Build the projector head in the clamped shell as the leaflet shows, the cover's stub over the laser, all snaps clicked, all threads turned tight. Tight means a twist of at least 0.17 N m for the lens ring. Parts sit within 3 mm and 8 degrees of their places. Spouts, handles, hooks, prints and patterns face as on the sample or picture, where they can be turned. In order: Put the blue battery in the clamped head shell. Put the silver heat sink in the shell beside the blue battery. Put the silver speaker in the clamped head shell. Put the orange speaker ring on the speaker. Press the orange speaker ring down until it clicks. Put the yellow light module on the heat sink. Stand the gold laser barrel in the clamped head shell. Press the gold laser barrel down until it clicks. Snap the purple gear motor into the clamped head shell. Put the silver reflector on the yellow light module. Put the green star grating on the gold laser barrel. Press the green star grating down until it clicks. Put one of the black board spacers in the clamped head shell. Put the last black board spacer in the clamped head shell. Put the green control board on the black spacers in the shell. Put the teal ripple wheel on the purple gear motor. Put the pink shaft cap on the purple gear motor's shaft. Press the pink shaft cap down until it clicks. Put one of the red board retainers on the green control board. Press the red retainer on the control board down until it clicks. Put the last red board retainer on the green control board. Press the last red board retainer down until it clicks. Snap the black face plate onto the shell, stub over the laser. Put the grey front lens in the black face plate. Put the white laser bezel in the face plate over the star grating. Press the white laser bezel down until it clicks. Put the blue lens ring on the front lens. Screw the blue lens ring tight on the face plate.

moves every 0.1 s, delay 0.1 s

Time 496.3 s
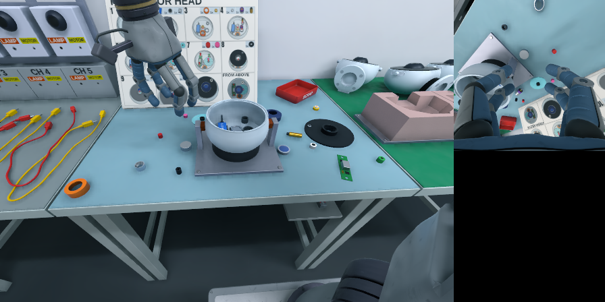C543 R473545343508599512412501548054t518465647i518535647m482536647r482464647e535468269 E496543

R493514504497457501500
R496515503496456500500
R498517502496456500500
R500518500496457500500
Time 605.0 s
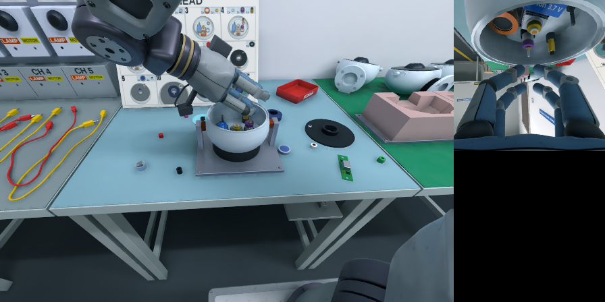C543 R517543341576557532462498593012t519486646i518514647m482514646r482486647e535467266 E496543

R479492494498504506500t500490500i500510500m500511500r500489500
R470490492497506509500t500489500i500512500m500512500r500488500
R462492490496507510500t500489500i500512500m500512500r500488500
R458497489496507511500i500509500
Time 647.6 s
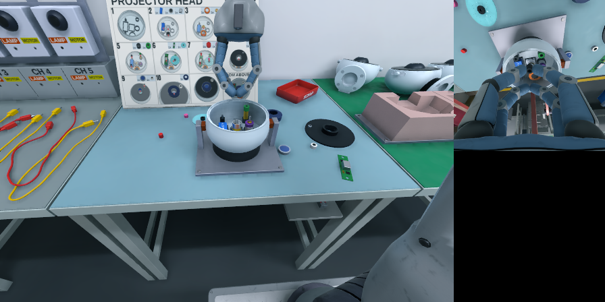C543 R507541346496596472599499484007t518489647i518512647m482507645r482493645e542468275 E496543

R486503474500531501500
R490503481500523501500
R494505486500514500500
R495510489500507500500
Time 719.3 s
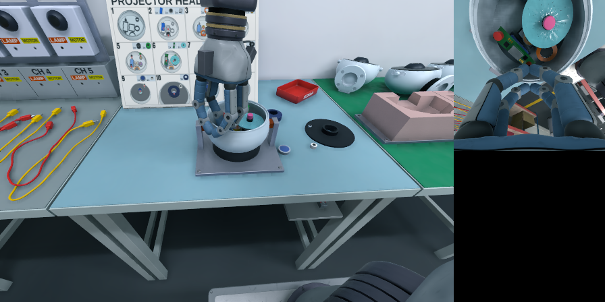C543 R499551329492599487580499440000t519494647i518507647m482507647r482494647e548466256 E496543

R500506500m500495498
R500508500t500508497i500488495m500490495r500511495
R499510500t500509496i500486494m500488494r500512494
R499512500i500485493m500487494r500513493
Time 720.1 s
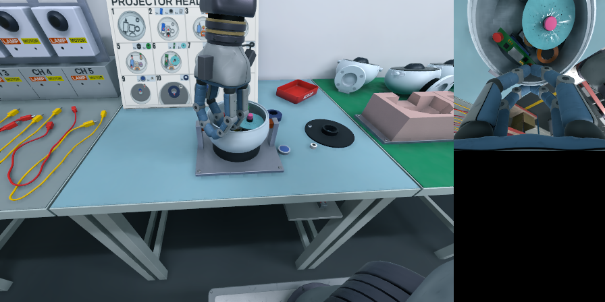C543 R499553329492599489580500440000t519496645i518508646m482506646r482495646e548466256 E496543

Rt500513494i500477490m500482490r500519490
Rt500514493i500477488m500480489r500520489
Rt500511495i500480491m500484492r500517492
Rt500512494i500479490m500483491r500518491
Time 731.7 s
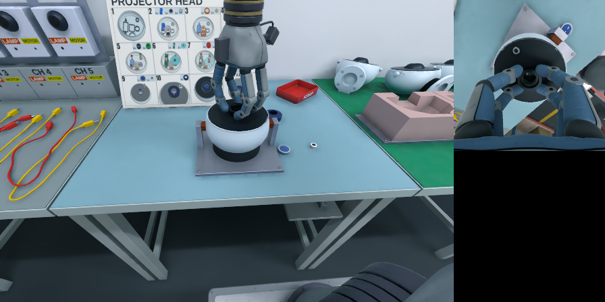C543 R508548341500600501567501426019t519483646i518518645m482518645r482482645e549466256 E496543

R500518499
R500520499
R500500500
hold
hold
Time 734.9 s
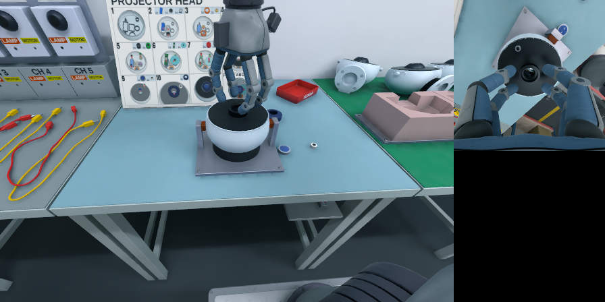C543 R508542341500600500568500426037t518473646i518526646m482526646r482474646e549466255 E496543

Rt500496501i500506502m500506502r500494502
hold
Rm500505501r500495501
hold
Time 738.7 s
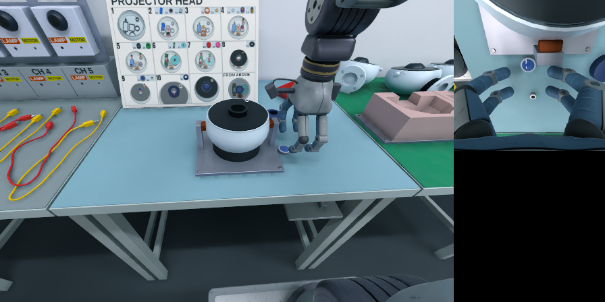C543 R543568338499600499491501600057t518463637i518536636m482536636r482464636e550466252 E496543

hold
R500500500500500500500
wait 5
R499503500t500504495i500496495m500496495r500504495
R499508500t500508494i500493494m500493494r500507495
R499513500t500510495i500490495m500490495
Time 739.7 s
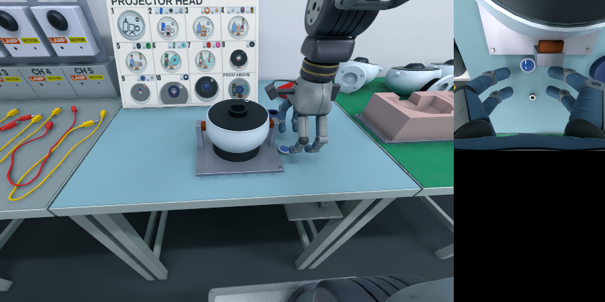C543 R543568338499600499491501600055t518464636i518536636m482536636r482464635e549466252 E496543

R500515500i500496498m500496498r500504498
R500515500i500497499m500496499r500503499
R500513500t500498502m500499499
R500509500t500499501i500489496m500489496r500513496
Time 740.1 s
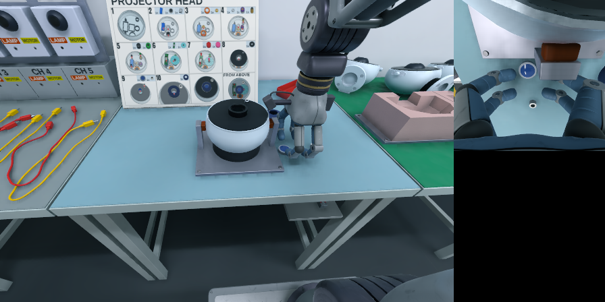C543 R543574338499600499491501600038t518474631i518528631m482528631r482471631e549466256 E496543

R500504500t500501499i500498500m500498500r500503500
R500501500m500500501
Rt500502499
hold
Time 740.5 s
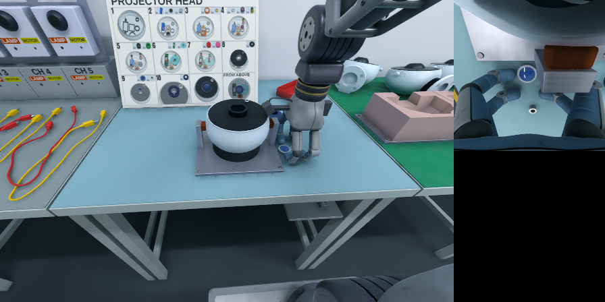C543 R543577338499600499491501600034t518474631i518524630m482523630r482477630e549466257 E496543

hold
R500500500501499500500t500502500i500499500m500498500r500502500
Rt500506500i500495500m500495500r500505500
R500500500500500500500
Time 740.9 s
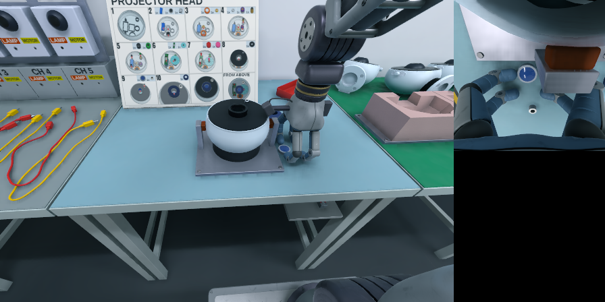C543 R543577338499600500490500600033t518475631i518525630m482524630r482476630e549466257 E496543

Ri500495500m500495500r500505500
Rt500498500i500499500m500499500r500501500
Rt500499499i500498499m500499499r500501499
hold
Rt500502499i500497499m500498499r500502499
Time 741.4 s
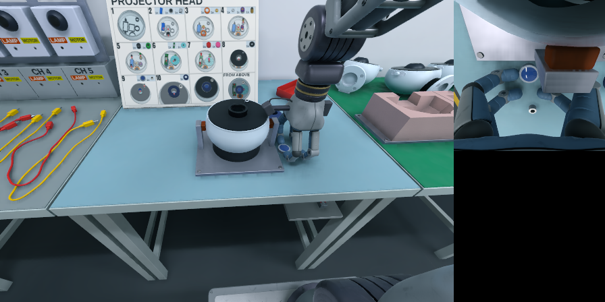C543 R543577338499600499490500600028t518477631i518522630m482520630r482480630e549466257 E496543

R500499500
R500495500
R500488500t500502499m500499500r500501500
R501478500m500499500r500501500
R502469502i500497499
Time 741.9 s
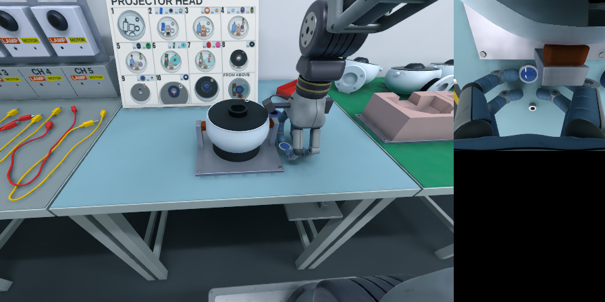C543 R543573338499600499490500600027t518478630i518521630m482518629r482482629e549465254 E496543

R503460503500501500500t500502500
R502454504
R497453504
R490458504500501500500
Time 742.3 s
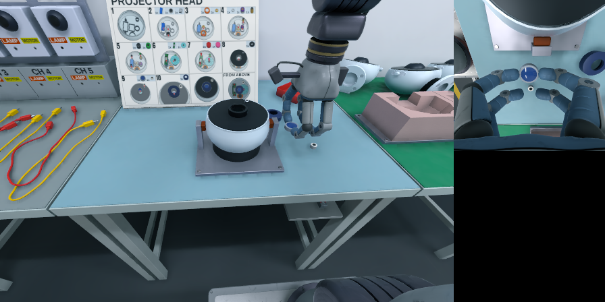C543 R544558340499600500491500600027t518478631i518521630m482517629r482483629e550466249 E496543

R477468503
R464479503
R456491502499501500500
R455499501
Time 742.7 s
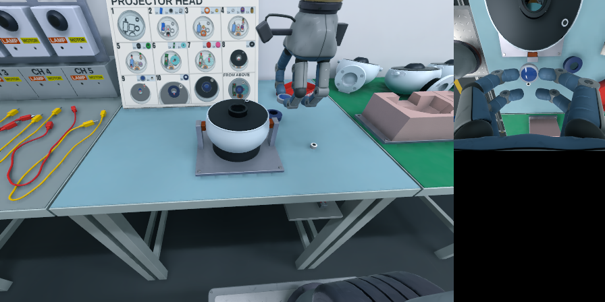C543 R534543341499600500492500600027t518478631i518521630m482517629r482483629e550466248 E496543

R461503501
R469505500
R478508500
R485510501
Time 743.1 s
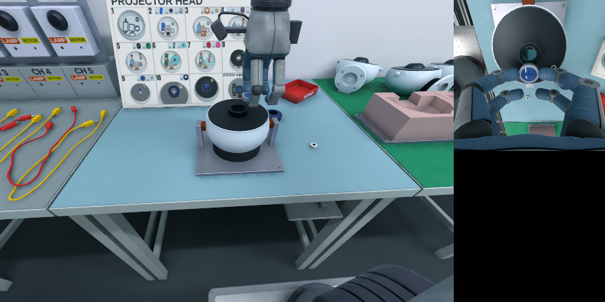C543 R516544341499600499493501600027t518478631i518521630m482517629r482483629e549465254 E496543

R492508501
hold
R500501500
hold
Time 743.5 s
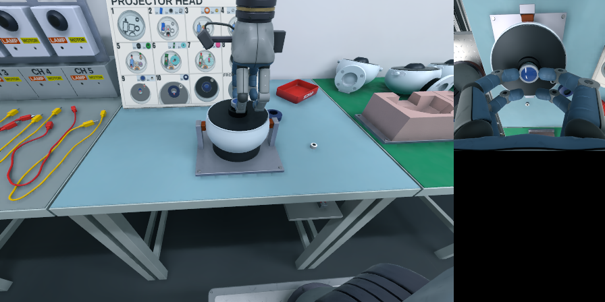C543 R513547341499600499493501600027t518479631i518521630m482517629r482483629e549465255 E496543

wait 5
R500501499
R500503499
R500504500
R500505500
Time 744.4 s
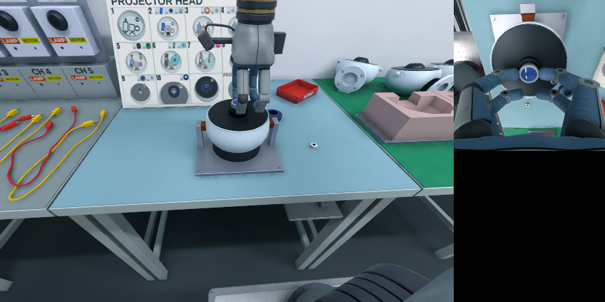C543 R513548341499600499493501600027t518479631i518521630m482517629r482483629e549465255 E496543

R500504500
hold
R500500500
hold
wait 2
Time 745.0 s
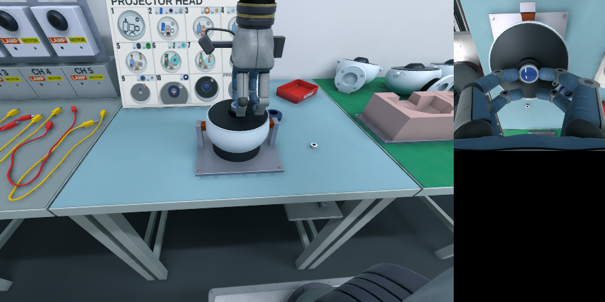C543 R513549341499600499493501600027t518479631i518521630m482517629r482483629e549466255 E496543

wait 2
Rt500501500i500498500
Rt500501500i500499500
Rt500499500i500501500m500501500r500499500
hold
Rt500498500i500501500m500502500r500498500
Rt500498500i500502500m500502500r500498500
Rt500496500i500504500m500504500r500496500
Rt500496500i500505500
R500497500
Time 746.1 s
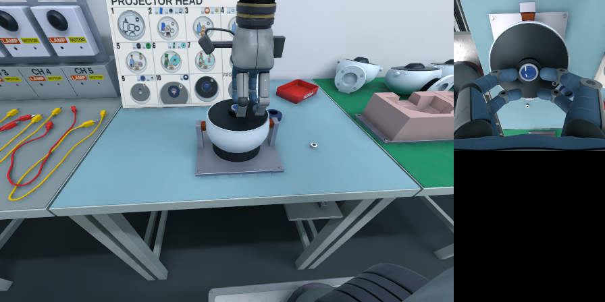C543 R513549341499600499493501600034t518474630i518525630m482521629r482479629e549465255 E496543

R500494500t500499500i500503500
R500491500t500501500i500500501m500502500r500498500
R500490500i500498500m500502501r500498501
R500492500m500502501r500498501
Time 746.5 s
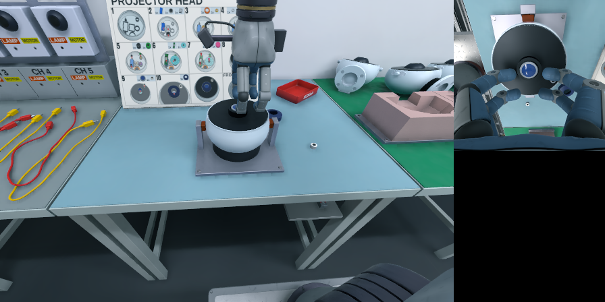C543 R513545341499600499493501600037t518474630i518527631m482523630r482477630e549465255 E496543

Rt500501500r500498501
hold
Rm500501500
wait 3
R505499500500498500500t500497500i500503500m500504500r500496500
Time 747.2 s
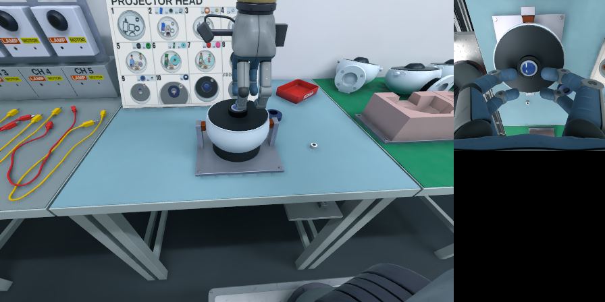C543 R513544341499600499493501600034t518475630i518525630m482525630r482475631e549465254 E496543

R511499501501495500500t500496500i500504500m500505500r500495500
R522499502501489500500t500496500i500504500r500496500
R532500503500484499500
R541503504500479498500
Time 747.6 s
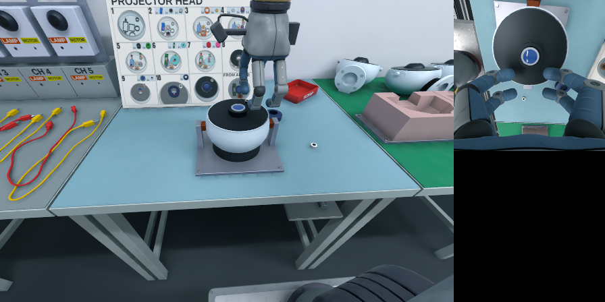C543 R522544342499600500478500597042t518471630i518529630m482529630r482471631e550466252 E496543

R546508504500476498500
R544513504501475499500
R539518504501474499500
R536526503501473498500
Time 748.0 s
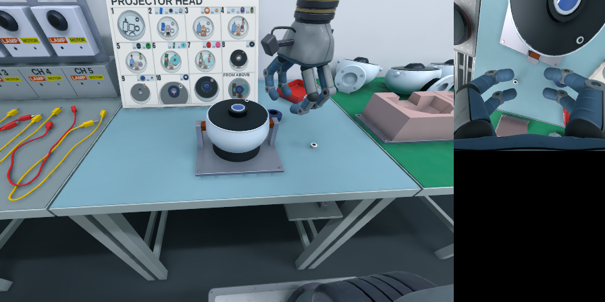C543 R541549344500600500444500583043t518470630i518529630m482530630r482471631e550466251 E496543

R536532503501472498500
R533533503501474498500
R529531503501477498500
R522524502501482499500
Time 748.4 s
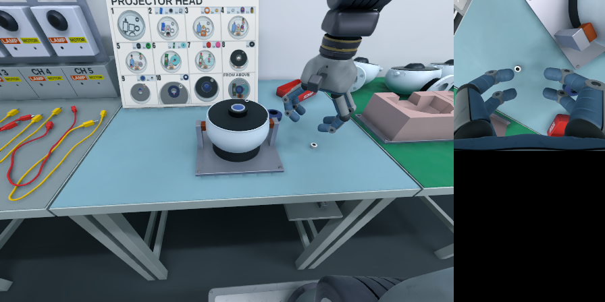C543 R555563345501600502417500555043t518470630i518529630m482530630r482471631e549465255 E496543

R515516501501488499500
R508509500501494499500
hold
R500500500500499500500
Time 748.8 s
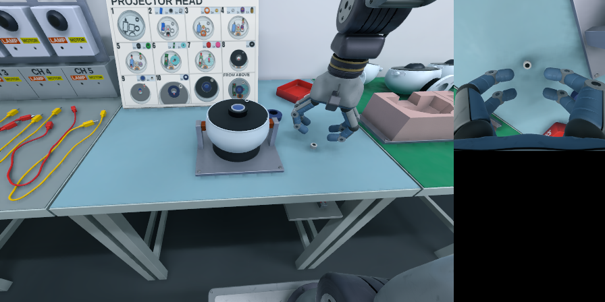C543 R560568346501600503411500545043t518470630i518529630m482530630r482471631e550466257 E496543

R500500500
hold
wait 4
R500503500t500505500i500497500m500497500r500504500
R500508500t500507500i500493500m500493500r500507500
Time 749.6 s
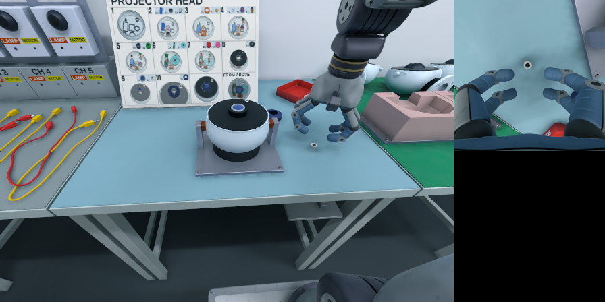C543 R560568346501600503410500545043t518470630i518529630m482530630r482471631e550466257 E496543

R500513500i500490500m500490500r500510500
R500515500i500495500m500495500r500505500
R500515500i500495500m500495500r500505500
R500514500t500501500i500497500m500497500
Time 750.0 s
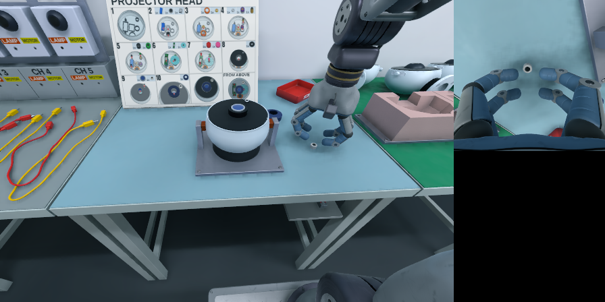C543 R560573345501600503410500545028t518477630i518521630m482522630r482479631e550466260 E496543

R500509500t500502500m500497500
R500504500t500504500
Rt500501499i500497499m500497499r500504499
Rt500505498i500491496m500491496r500509496
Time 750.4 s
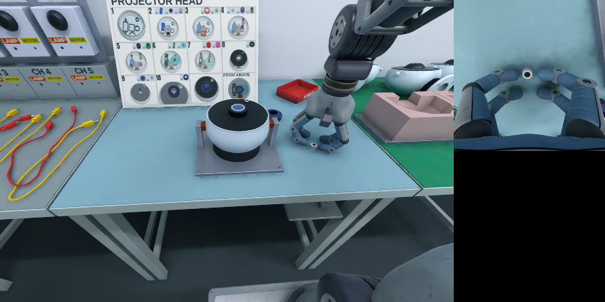C543 R560577345501600503410500545023t518480630i518519630m482519630r482481631e550466262 E496543

Rt500507496i500487493m500487493r500513493
Rt500501501i500502501m500502501r500497501
Ri500507503
Ri500509504
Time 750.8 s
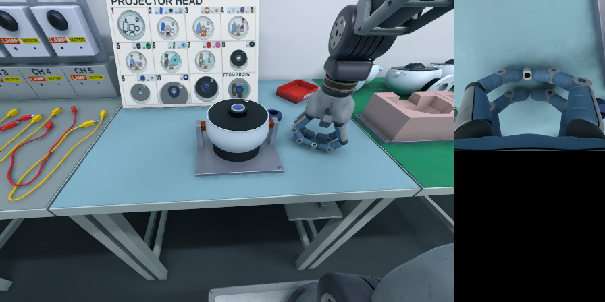C543 R560577345501600503410500545012t518484628i518512627m482510626r482490626e550466262 E496543

Rt500501501i500500502m500500502r500501502
Rt500505501i500496501m500496501r500504501
R500501500r500505500
Rt500502500i500498500m500499500r500501500
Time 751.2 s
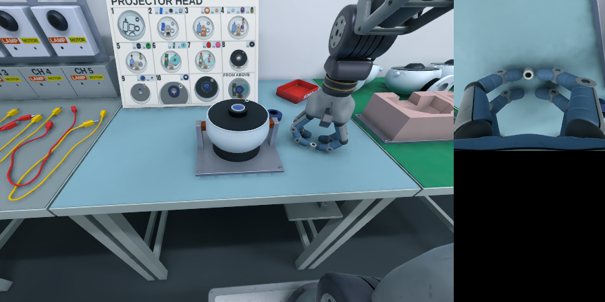C543 R560577345501600503410500545017t518484631i518517631m482516631r482485631e550466262 E496543

Rt500501499i500498499m500498499r500502499
hold
Rr500502499
Ri500498499
hold
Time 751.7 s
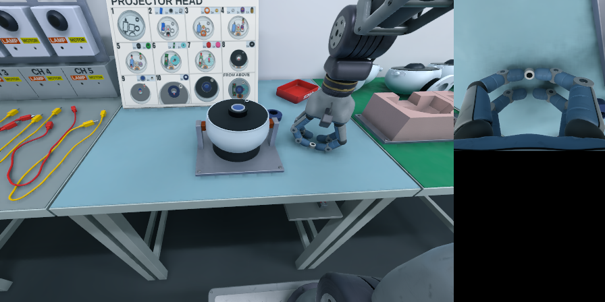C543 R560577345501600503410500545013t518486630i518515630m482512630r482488630e550466262 E496543

R500500500
R500495500
R499487500
R495476501
R491466503
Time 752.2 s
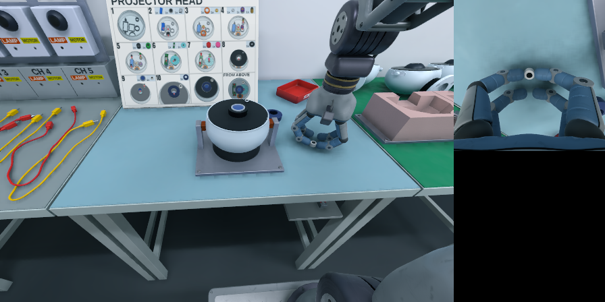C543 R559575345501600503410500545013t518486630i518515630m482512630r482488630e550466260 E496543

R485458504
R479454505
R474455507
R468459509
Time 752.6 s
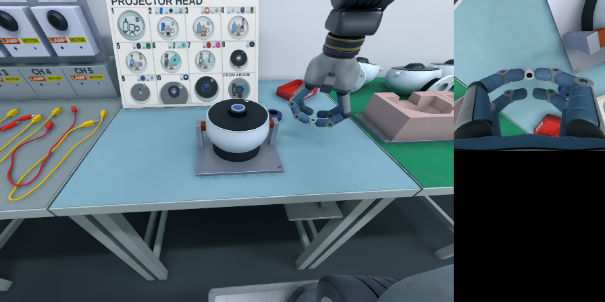C543 R552555348502600503411500545013t518486630i518515630m482512630r482488630e549466254 E496543

R460469511
R454480512
R452492513
R453500513
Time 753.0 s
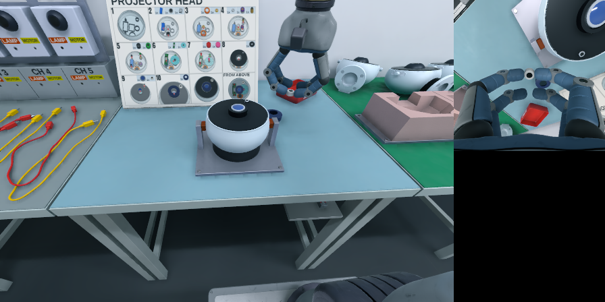C543 R536543352502600503411501545013t518486630i518515630m482512630r482488630e549466256 E496543

R461505510
R472508507
R482512505
R490515503500500500500
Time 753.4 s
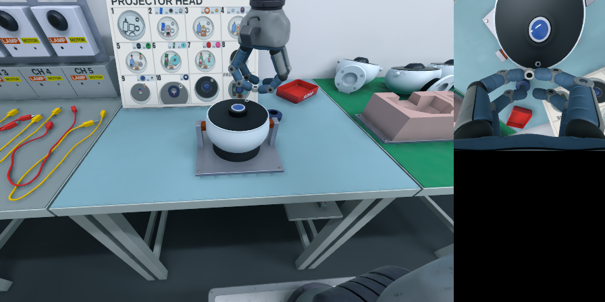C543 R518545356502600503411501545013t518486630i518515630m482512630r482488630e546466265 E496543

R496511501
R499505500
hold
hold
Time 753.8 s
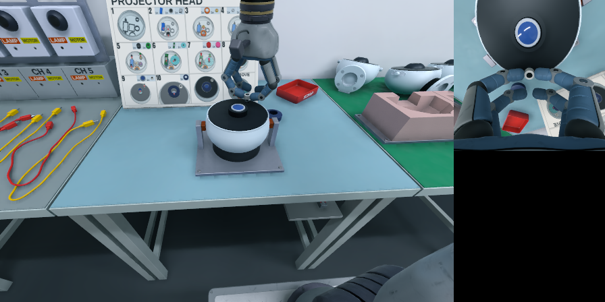C543 R516549357502600503410501545013t518486630i518515630m482512630r482488630e545466266 E496543

hold
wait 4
R500501500
R500503500
R500504500
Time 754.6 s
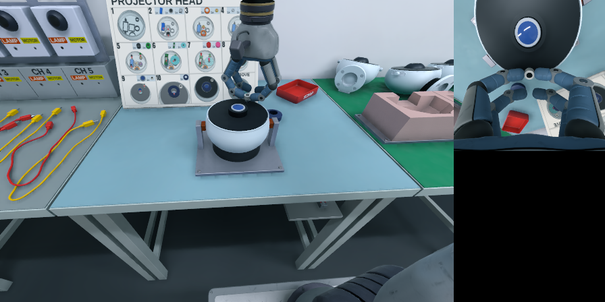C543 R517550357502600503410501545013t518486630i518515630m482512630r482488630e545466266 E496543

R500505500
R500504500
hold
hold
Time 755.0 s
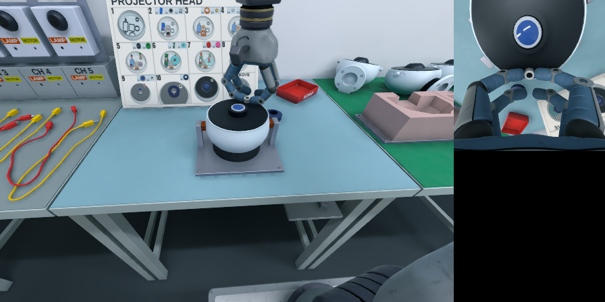C543 R517551357502600503410501545013t518486630i518515630m482512630r482488630e545466267 E496543

R500500500500499500500t500501500
Ri500499500
Rt500499500i500501500
Rm500501500r500499500
Rt500498500i500501500m500502500r500498500
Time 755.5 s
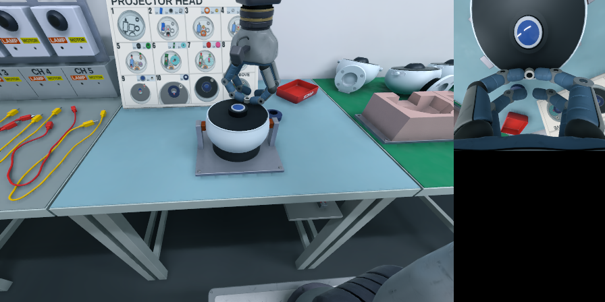C543 R517551357502600503410501544013t518486630i518515630m482512630r482488630e545466267 E496543

Ri500502500
Rt500497500i500503500m500503500r500497500
Rt500498500i500502500m500504500r500496500
R500498500r500496500
R500496500
R500493500
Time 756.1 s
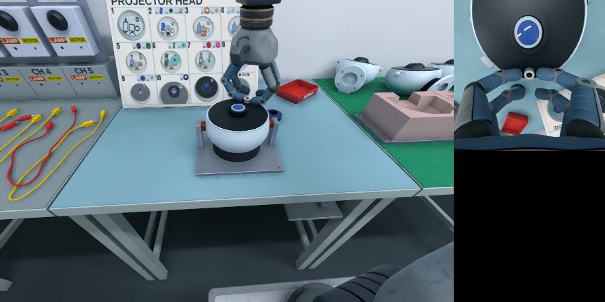C543 R517551357502600503410501544020t518482630i518518630m482517630r482484630e545466267 E496543

R500492499
R500494500
hold
R500499500
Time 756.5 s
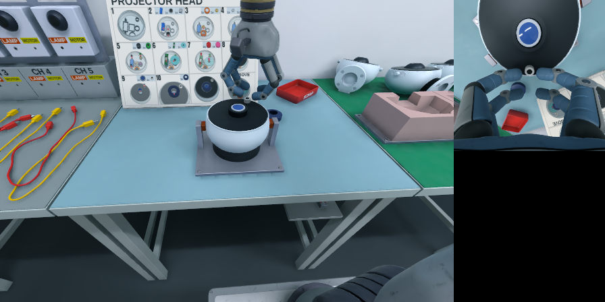C543 R517548357502600503410501544020t518482630i518518630m482518630r482483630e545466266 E496543

hold
hold
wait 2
Rt500505500i500497500m500497500r500503500
Rt500506500i500495500m500496500r500504500
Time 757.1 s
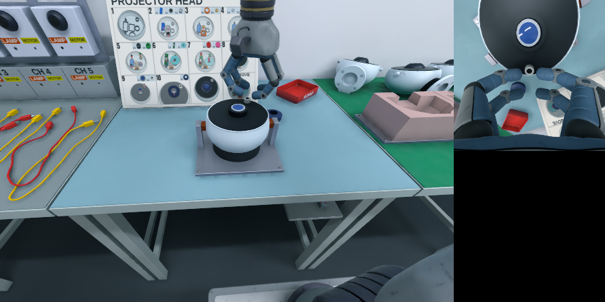C543 R517548357502600503410501544020t518482630i518518630m482518630r482483630e545466266 E496543

hold
Rt500504500i500495500m500496500r500504500
Ri500495500m500496500r500504500
Rt500502500i500495500m500496500r500504500
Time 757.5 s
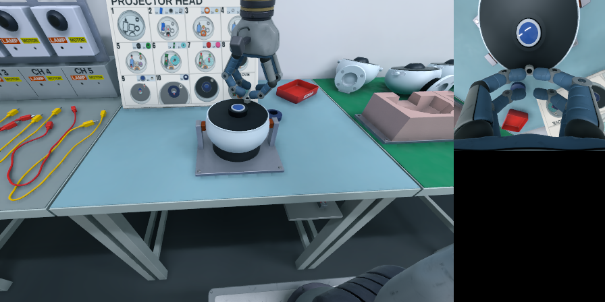C543 R517548357502600503410501544008t518489631i518513630m482513630r482487630e545466266 E496543

Rt500503500i500495500m500496500r500504500
Rt500504500i500495500m500496500r500504500
Ri500495500m500496500r500504500
Rt500504500m500496500r500504500
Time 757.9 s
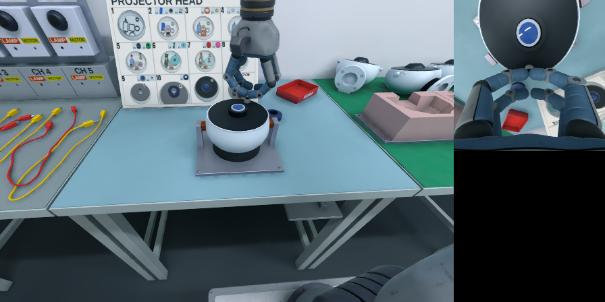C543 R517548357502600503410501544000t518493631i518506631m482507630r482493630e545466266 E496543

R499501500t500501499i500497498m500498499r500502499
R498502501t500502498i500496497m500497498r500503498
R498503501t500502498
R499504501i500496498m500497499r500503499
R500505500
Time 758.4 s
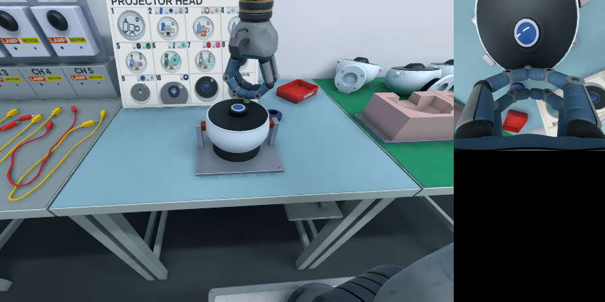C543 R516549357502600503410501544000t518493630i518506630m482507630r482494630e545466267 E496543

R500506500
R500507500t500509495i500486492m500487492r500513492
R500509500t500515490i500477483m500478483r500522483
R500510500t500519486i500472477m500474477r500526477
